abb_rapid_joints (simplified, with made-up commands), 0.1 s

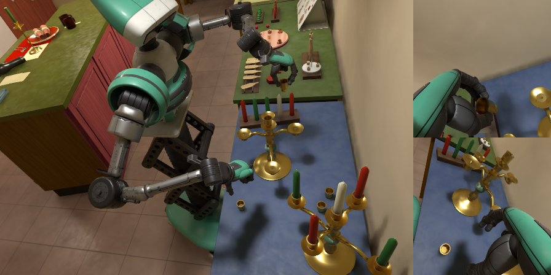R joints -29 55 28 125 88 -74 -47, 322 -311 207, 0 0 -100, 49 87 0, 70, tips 15 4 125, 24 89 125, 6 89 125, -10 40 66, -21 39 59. L joints 91 25 -79 108 55 -107 95, 469 26 369, 0 1 -100, -93 -36 0, 23, tips 15 -28 124, 24 -65 125, 6 -66 125, -10 -43 56, -22 -42 51. Torso joints 341. Base. Camera 503 -861 1022, -29 65 -70, 96 20 -22
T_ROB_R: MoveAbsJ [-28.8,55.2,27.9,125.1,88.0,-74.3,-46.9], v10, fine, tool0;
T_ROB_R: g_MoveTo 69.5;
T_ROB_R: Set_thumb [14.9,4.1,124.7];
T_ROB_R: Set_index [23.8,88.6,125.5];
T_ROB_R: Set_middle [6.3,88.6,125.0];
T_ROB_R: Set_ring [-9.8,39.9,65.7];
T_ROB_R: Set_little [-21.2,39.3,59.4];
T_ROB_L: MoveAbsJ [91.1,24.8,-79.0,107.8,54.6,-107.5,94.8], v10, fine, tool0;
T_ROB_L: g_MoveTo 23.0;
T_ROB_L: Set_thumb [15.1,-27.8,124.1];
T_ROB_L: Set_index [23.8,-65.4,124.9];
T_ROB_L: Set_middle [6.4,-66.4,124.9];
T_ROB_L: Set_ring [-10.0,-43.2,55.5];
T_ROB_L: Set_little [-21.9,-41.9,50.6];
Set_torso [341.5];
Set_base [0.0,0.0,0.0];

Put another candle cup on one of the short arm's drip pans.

T_ROB_R: MoveAbsJ [-28.9,55.1,28.1,125.2,88.0,-74.4,-47.0], v20, fine, tool0;
T_ROB_R: Set_thumb [15.0,4.1,124.7];
T_ROB_R: Set_index [23.7,88.8,125.5];
T_ROB_R: Set_middle [6.2,88.8,125.0];
T_ROB_R: Set_ring [-9.9,39.8,65.7];
T_ROB_R: Set_little [-21.8,39.4,58.9];
T_ROB_L: MoveAbsJ [96.4,21.2,-86.7,113.2,59.8,-104.7,104.3], v400, fine, tool0;
T_ROB_L: g_MoveTo 8.5;
T_ROB_L: Set_thumb [16.3,-40.8,121.0];
T_ROB_L: Set_index [22.7,-58.9,123.3];
T_ROB_L: Set_middle [6.2,-59.6,122.6];
T_ROB_L: Set_ring [-10.4,-42.7,55.7];
T_ROB_L: Set_little [-21.5,-41.8,50.6];
